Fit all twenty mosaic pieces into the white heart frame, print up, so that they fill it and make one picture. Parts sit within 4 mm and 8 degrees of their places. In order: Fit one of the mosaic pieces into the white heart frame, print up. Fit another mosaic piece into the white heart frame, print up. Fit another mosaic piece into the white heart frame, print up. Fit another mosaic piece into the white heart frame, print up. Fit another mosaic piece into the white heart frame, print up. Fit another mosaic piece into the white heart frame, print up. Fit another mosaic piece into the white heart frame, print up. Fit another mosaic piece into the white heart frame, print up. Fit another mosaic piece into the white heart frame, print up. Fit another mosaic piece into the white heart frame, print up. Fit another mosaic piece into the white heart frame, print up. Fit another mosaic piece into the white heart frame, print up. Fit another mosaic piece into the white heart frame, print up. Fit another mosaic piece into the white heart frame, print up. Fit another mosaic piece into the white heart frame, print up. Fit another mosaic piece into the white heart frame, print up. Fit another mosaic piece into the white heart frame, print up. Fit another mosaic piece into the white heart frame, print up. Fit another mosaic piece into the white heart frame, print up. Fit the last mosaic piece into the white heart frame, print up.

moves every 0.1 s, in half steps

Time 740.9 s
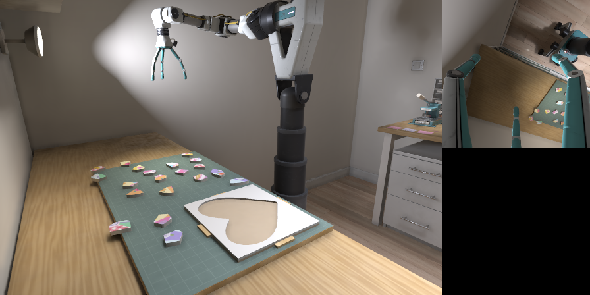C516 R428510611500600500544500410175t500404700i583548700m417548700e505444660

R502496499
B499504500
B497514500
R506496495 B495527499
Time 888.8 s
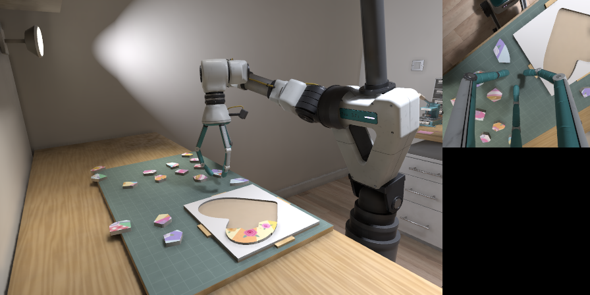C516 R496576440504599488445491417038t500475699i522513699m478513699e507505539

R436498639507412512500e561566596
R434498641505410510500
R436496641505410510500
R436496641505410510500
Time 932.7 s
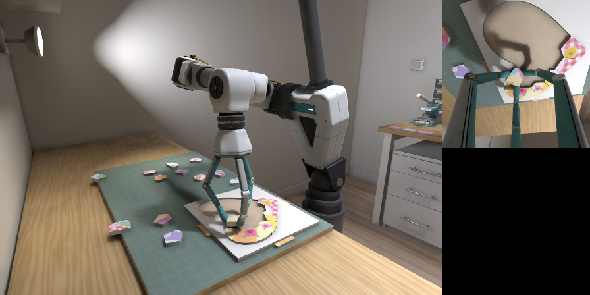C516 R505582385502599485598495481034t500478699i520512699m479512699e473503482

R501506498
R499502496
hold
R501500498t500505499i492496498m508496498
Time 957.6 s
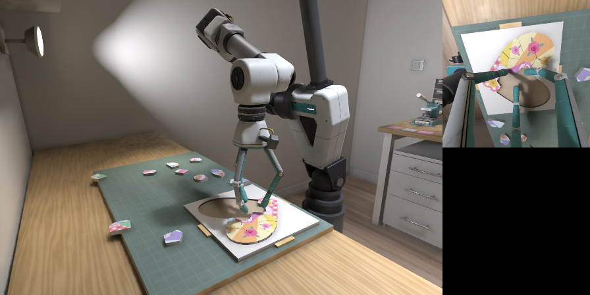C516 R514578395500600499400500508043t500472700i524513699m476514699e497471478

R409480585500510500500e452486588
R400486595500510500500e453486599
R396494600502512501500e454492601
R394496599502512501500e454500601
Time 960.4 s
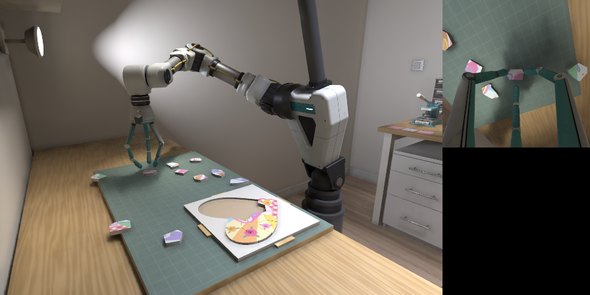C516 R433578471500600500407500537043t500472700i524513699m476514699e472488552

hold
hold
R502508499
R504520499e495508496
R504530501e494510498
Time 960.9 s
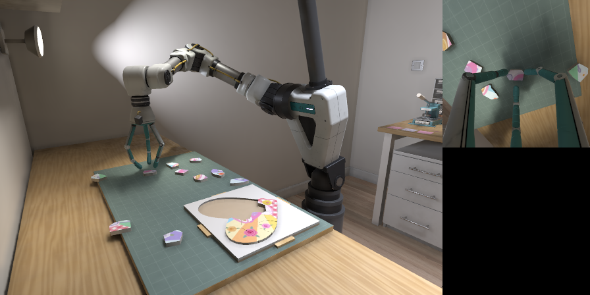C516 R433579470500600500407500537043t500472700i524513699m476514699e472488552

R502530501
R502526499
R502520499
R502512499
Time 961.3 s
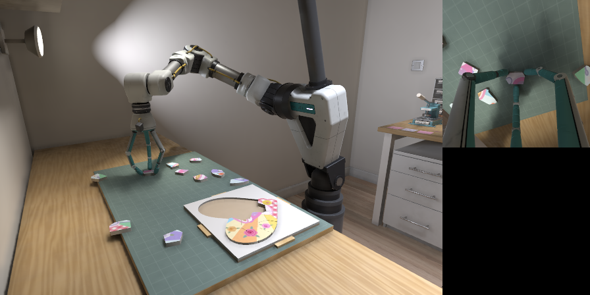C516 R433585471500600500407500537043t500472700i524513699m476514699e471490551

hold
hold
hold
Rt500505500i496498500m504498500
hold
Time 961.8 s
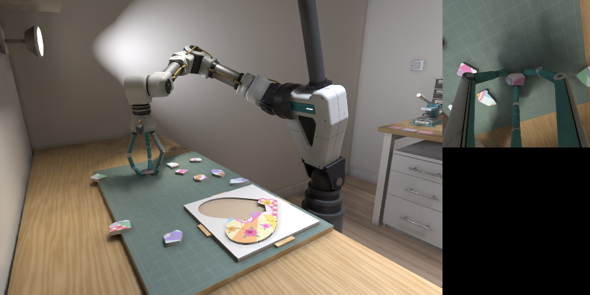C516 R433585471500600500407500537042t500472700i524513699m476514699e471490551

Rt500505500i496498500m504498500
Rt500501500i499500500m501499500
Rt500505498i494497498m506496498
Rt500509497i489494496m511493496
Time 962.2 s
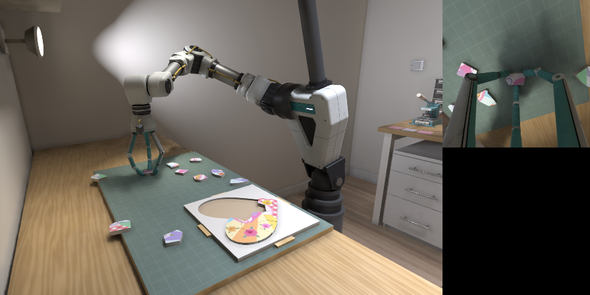C516 R433585471500600500407500537035t500477699i521512699m479512699e471490551

hold
Rt500507498i490494497
Rm510494497
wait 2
R502490499
R505482497
R513468491500496500500
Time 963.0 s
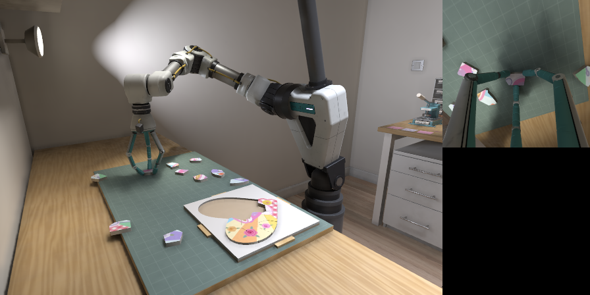C516 R433584470500600500407500537033t500477699i520512699m480512699e471490551

R527460481500490500500
R557456459499476498500
R583458435499464498500e504476466
R607470418499452496500e503474451
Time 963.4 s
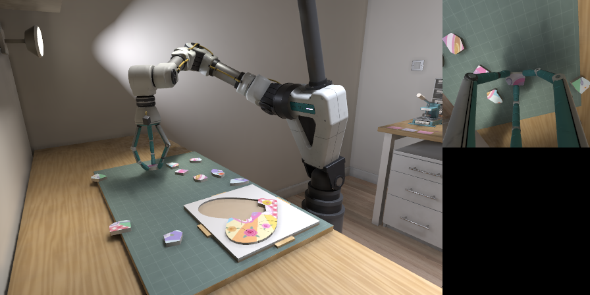C516 R441578464501600500403501526033t500477699i520512699m480512699e472486549

R620482407499446496500e498480439
R626492403497444495500e493490433
R626496403495444494500e492496424
R628498403495442494500e494498419
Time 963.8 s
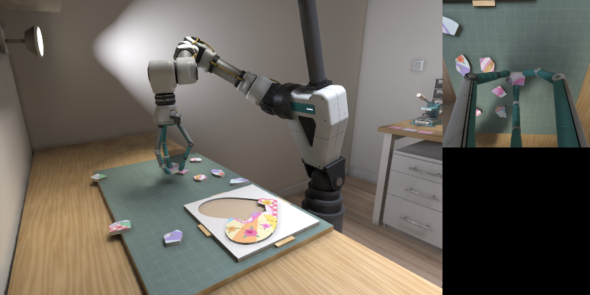C516 R459576450503600500400503497033t500477699i520512699m480512699e472483537

R628498403495442494500e497498415
R629498401495442494500e501498408
R629498401494444494500
R629498401494444494500
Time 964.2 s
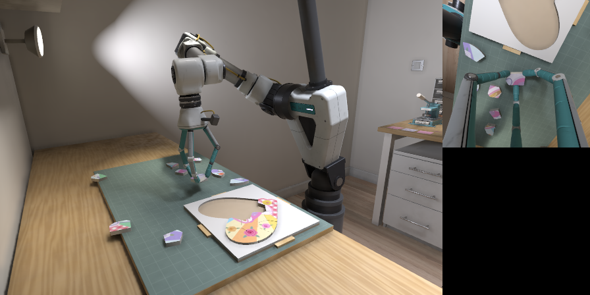C516 R484575430507600499409505458033t500477699i520512699m480512699e472481520

R627500401494444494500e509514394
R626504403493444496500m511495497e517514390
R625510405493444496500e519522389
R617514412493448496500e519530397
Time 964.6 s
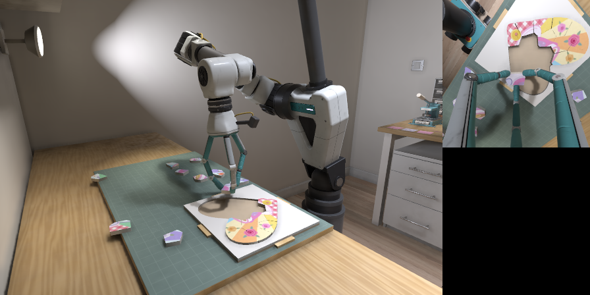C516 R503576415509600498426506433033t500478699i520512699m480512699e475483500

R601516424493454496500e520530408
R571514444494468498500
R543508467496482499500
R521504486496492499500
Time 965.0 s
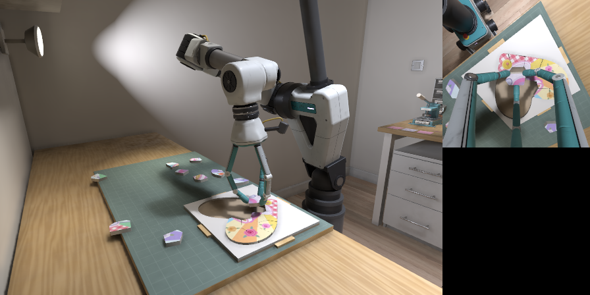C516 R519579402511599498445505416033t500478699i520511699m480512699e479487486

hold
hold
hold
hold
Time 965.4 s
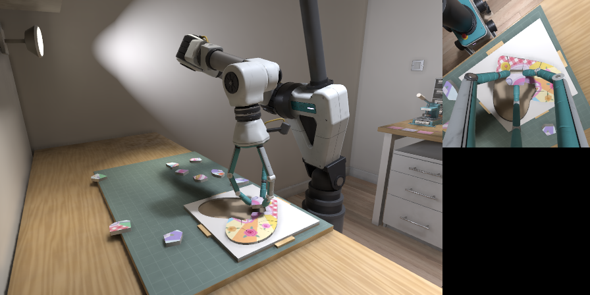C516 R521579401512599497447504415033t500478699i520511699m480512699e478487486

hold
R502500501
hold
R502500501
Ri490495497m510493497
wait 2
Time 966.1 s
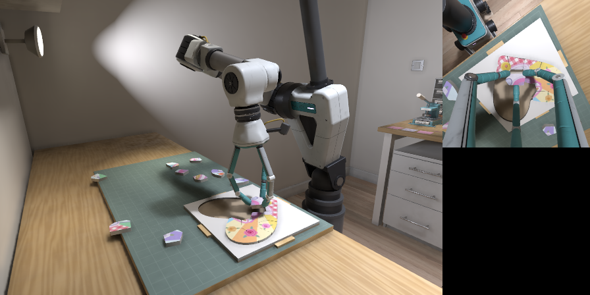C516 R520580401512599497447504415033t500478699i520512699m480512699e478487486

hold
R500502500501502496500
R500504500
R500506500
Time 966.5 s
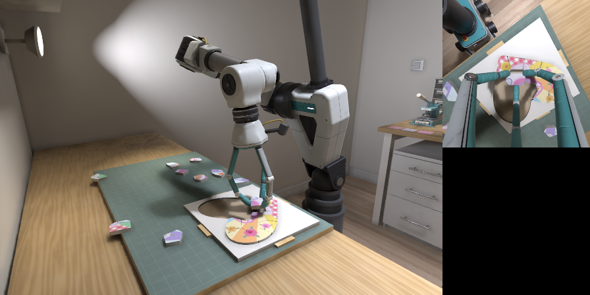C516 R520580401514599497446505416033t500478699i520512699m480512699e478488487

R502506499
R504506499
R502508499
R502508499
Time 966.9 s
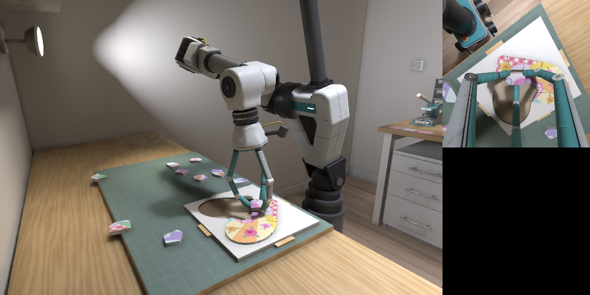C516 R520582401514599497446505416033t500478699i520512699m480512699e477489486

R504506499
R507504496
R509500497t500506499m511494497
hold
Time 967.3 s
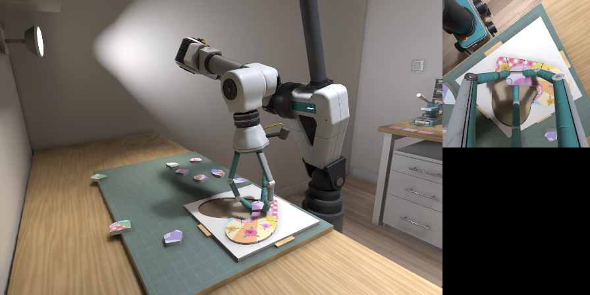C516 R521582401514599497446505416033t500477699i520512699m480512699e478489486

Rt500503500i495497499m506497499
Rt500501500i500501500m499500500
Rt500500499i501501500
Rt500499500i501501500m499501500
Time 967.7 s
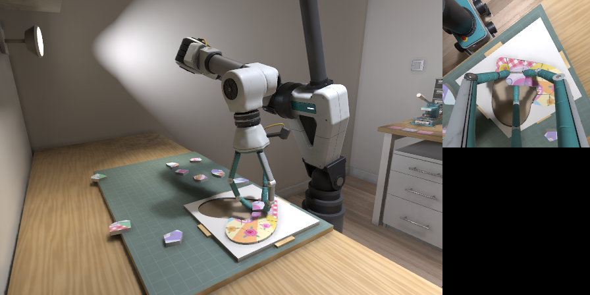C516 R521582401514599497446505416037t500476699i522513699m478513699e478489485

Rt500498500i502501500m499501500
Rt500497500m498501500
hold
Rt500498500i501500500
hold
Rt500499500
Ri501501500m499501500
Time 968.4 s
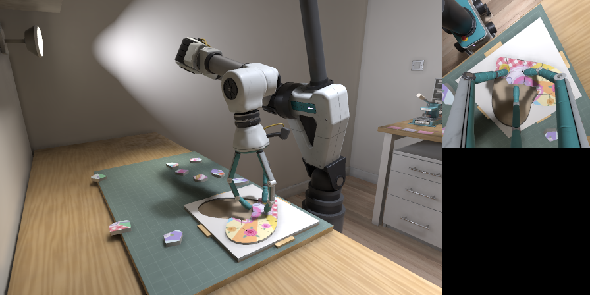C516 R521582401514599497446505416043t500472699i524514699m476514699e478489486

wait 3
R502494499
R501488498
R490480497500502500500
R476472495500504500500t500497500i502501500m498501500
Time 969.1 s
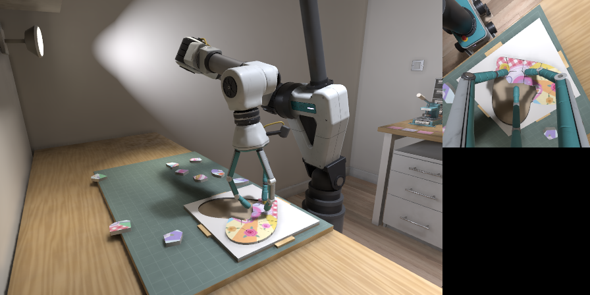C516 R521581400514599497446505416044t500472699i525515699m475515699e478489486

R447470490501508502500
R417472483503512505500e495500509
R391480479503516505500e491504508
R377488477504516507500e491510503
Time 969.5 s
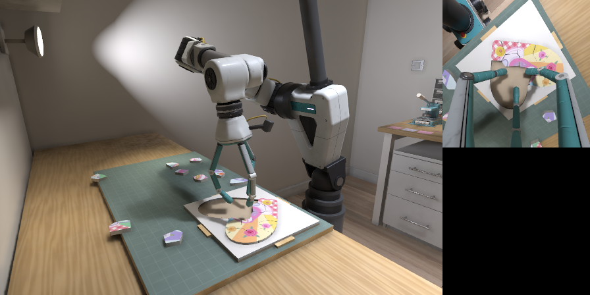C516 R510577399513599497442505419049t500469699i526515699m473516700e477489488

R369492477504518507500e490520497
R369494477504518507500e493524489
R369498477504518507500e494526486
R370498475502518507500e497530476
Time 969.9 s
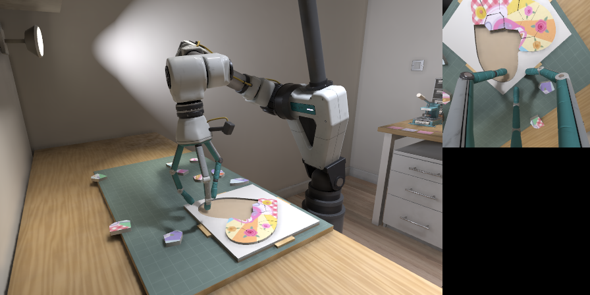C516 R487576395509600498433505426049t500469699i526516699m473516700e475492487

R370500475501518509500e501530469
R368498474501518509500e505534464
R369502477501518509500e510536453
R371506477501518509500
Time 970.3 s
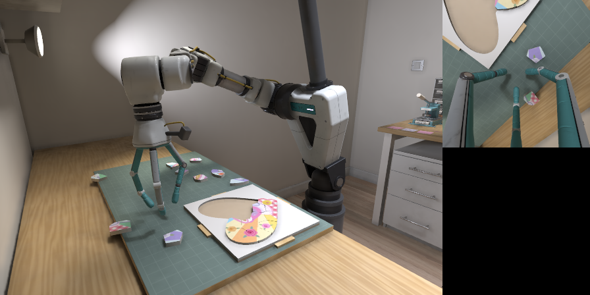C516 R460576390505600499424503435049t500469699i526516699m473516700e476497481

R381508478501516509500
R399508482501514509500
R431508487502510507500
R460504494
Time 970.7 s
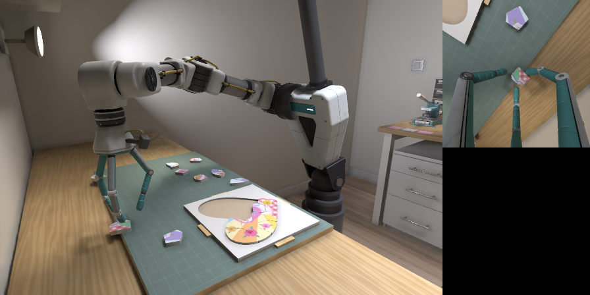C516 R441578387501600500419501442049t500469699i526516699m473516700e479505472

R482500497
hold
hold
hold
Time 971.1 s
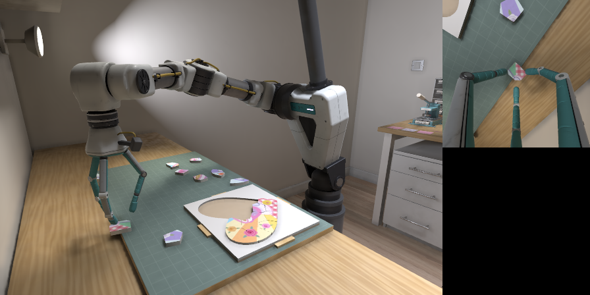C516 R438578387500600500418500442049t500469699i526516699m473516700e480506470

hold
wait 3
R506496502
hold
hold
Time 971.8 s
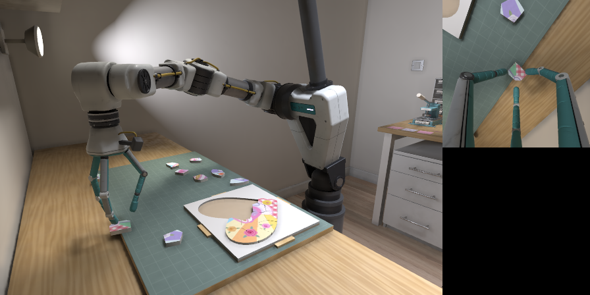C516 R438578387500600500418500442049t500469699i526516699m473516700e480506470

hold
hold
R504510499
R504520499
R504530501
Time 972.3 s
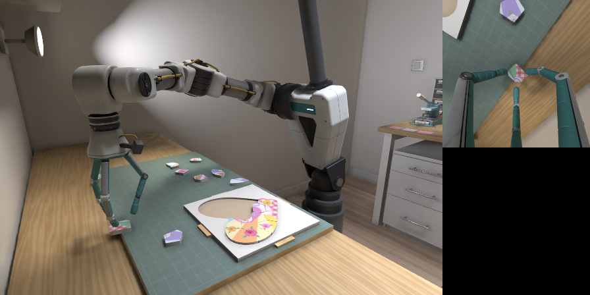C516 R438579387500600500418500442049t500469699i526516699m473516700e480507470

R502530501
R502526501e502514494
R504520501
hold
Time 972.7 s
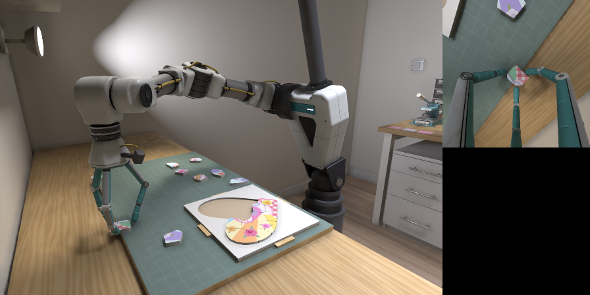C516 R438585387500600500418500442049t500469699i526516699m473516700e479508470

R504504501
hold
Rt500502500i498499500m502498500
Rt500504500i496498500m504497500
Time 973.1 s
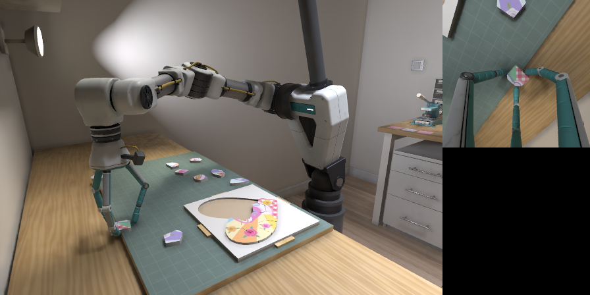C516 R438585387500600500418500442046t500470699i525515699m474514699e479509471

Rt500504500i496497500m504498500
Rt500504500i496497500m504498500
Rt500501500i499499500m502499500
Rt500504499i493496498m507496498
Rt500508498i489494497m511493497
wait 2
R504490499
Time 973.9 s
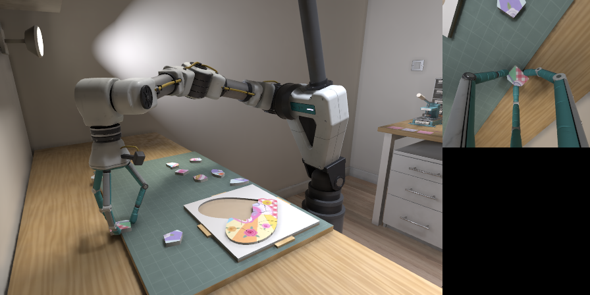C516 R438585387500600500418500442039t500474699i522513699m477512700e479509471

R504480499m511495497
R511468504500494500500
R521460506498482499500
R543456515498462499500
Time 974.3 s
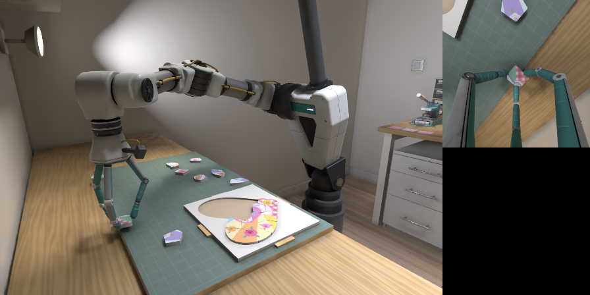C516 R439581387500600500421500439039t500474699i522513699m477513699e478506472

R565460520498440501500
R582470527498424501500e475466561
R591482530496414501500e476470559
R597490532496410499500
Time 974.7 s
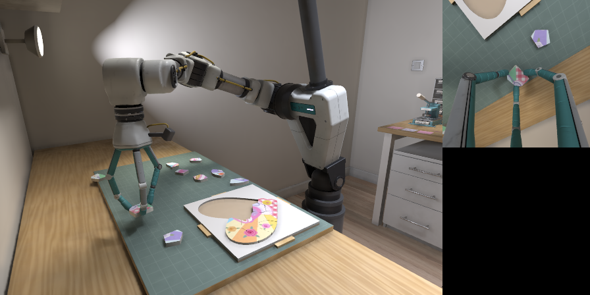C516 R452576391500600498452498412039t500474699i522513699m477513699e474499483

R599496532496408501500
R599498532496408501500i490496497m510493497
R597498532498408501500e483498541
R597498532497408503500
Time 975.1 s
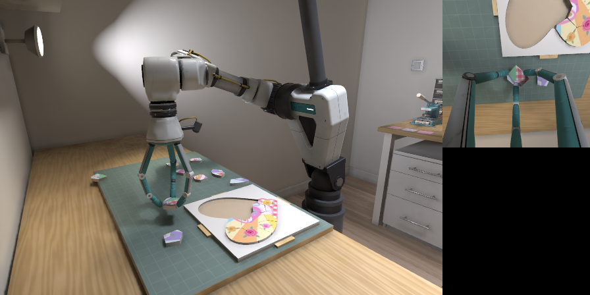C516 R469576397500600495506495400039t500474699i522513699m477512700e470498492

R599496530497408503500
R599498530495408503500
R597498532495408503500e489508522
R597500532496408505500
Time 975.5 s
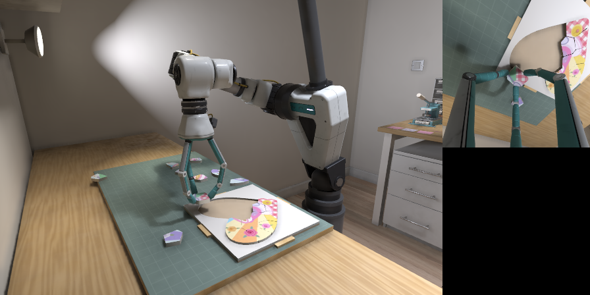C516 R486576402501600493559493419039t500474699i522513699m477512700e468498497

R597500532496408507500m511495497
R599506532496408507500
R595510531496408507500e493516504
R588514527496416505500e494516498
